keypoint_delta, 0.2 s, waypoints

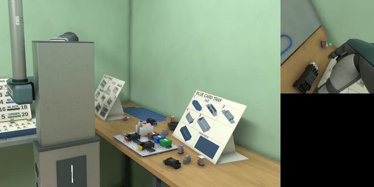R -407 476 2047, 35 92 16, -49 4 87, 65, tips 15 -8 124, 15 100 125, 6 44 74. Base. Camera 556, 0 19 98, 100 -2 0

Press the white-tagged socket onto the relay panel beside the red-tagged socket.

R499501501503499495498500503t500500500i500501500m500500500 B500500500
